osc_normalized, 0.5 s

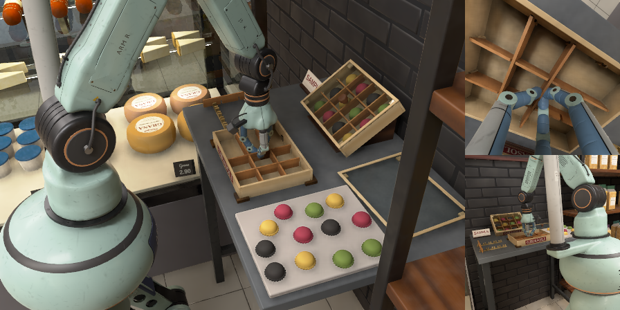R 374 132 19, -1 -3 -100, 0 100 -3, 0, tips 0 -9 146, 5 4 146, -5 4 146. Base. Camera 106 -757 732, 17 77 -61, 96 -27 -7

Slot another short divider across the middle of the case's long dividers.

[-0.002, -0.001, 0.071, 0.000, 0.000, 0.000, 0.91, 0.000, -0.188, 0.103, 0.203, 0.124, 0.161, -0.204, 0.135, 0.164, 0.000, 0.000, 0.000]
